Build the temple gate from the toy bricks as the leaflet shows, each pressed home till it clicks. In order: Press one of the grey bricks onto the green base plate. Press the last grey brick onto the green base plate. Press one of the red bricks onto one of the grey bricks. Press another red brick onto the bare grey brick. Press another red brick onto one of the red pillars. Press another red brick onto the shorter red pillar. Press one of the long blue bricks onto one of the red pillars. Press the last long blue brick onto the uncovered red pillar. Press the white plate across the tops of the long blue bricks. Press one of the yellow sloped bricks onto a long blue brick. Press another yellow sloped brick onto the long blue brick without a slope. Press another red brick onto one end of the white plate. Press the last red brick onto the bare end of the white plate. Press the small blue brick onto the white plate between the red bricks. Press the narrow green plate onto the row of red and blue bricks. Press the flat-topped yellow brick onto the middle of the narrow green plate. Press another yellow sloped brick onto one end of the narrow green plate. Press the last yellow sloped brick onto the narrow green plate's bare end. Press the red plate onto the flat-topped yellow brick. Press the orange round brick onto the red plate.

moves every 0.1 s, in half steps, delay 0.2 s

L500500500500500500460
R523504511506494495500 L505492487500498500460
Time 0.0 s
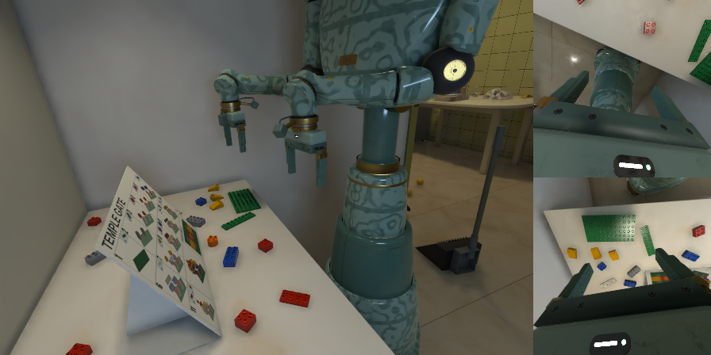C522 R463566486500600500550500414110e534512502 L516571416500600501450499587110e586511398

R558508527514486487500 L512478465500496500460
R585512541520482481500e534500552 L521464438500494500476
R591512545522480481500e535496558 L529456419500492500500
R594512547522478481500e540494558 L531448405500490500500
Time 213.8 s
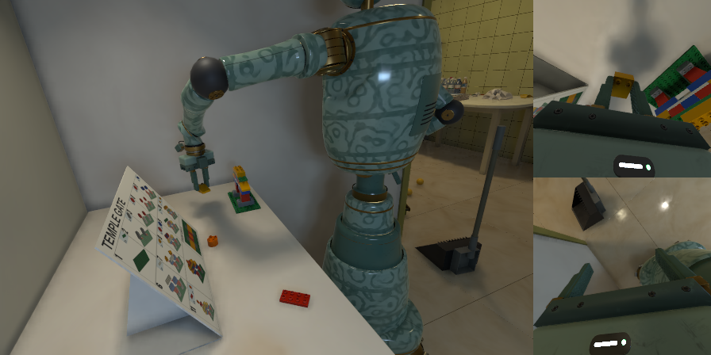C522 R639634550545589499491503400110e664553509 L435595477499600500577500564031e463504419

L588446530498532501500
L587448529499532498500
L585456528499528498500
L572482525500522500500
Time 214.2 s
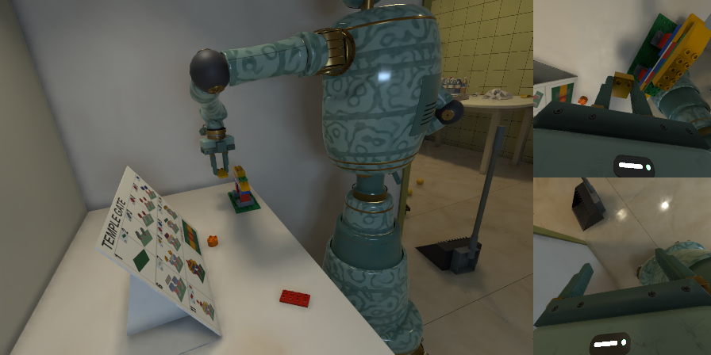C522 R639634550545589499491503400110e664553509 L451586482498600500588502547031e464502417

L555510517500516500500e491502522
L531530509499510498500
L511532504499506498500
L503522501
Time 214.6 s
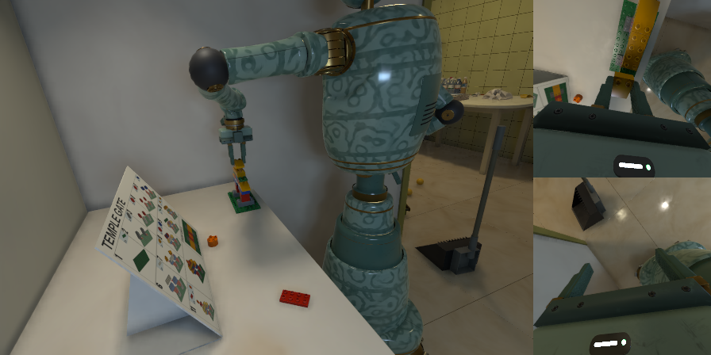C522 R639634550545589499491503400110e664553509 L466582487498600500595502531031e463501420

L500508500
hold
hold
L501508497
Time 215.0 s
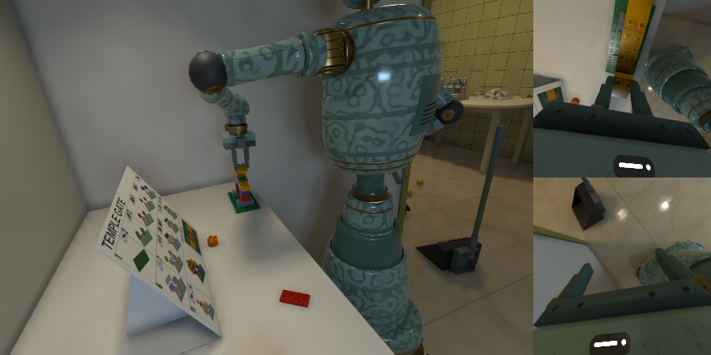C522 R639634550545589499491503400110e664553510 L467586487498600500596502529031e462502421

L501514493
L502516495
L501514497
L500516500
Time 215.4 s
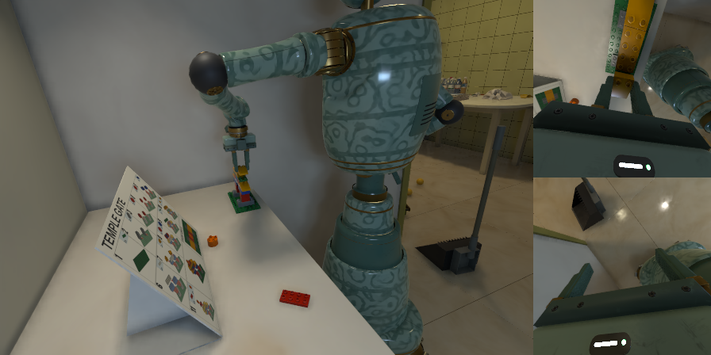C522 R639634550545589499491503400110e664553510 L467588486498600500596502530031e462503421

L499518503
L499516503
L500512500
L500512500
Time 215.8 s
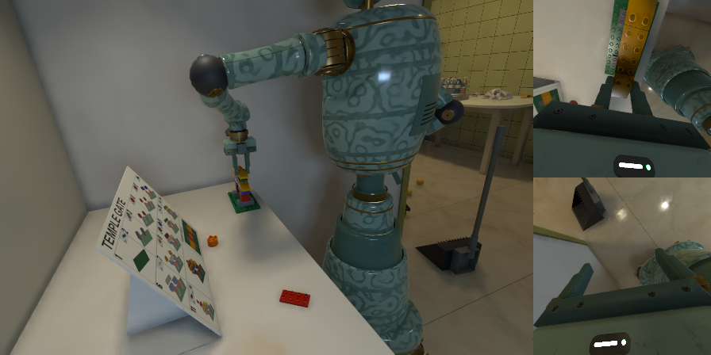C522 R639634550545589499491503400110e664553510 L467592487498600500596502530031e462505422

L500512500
L500514500
L500518500
L500518500
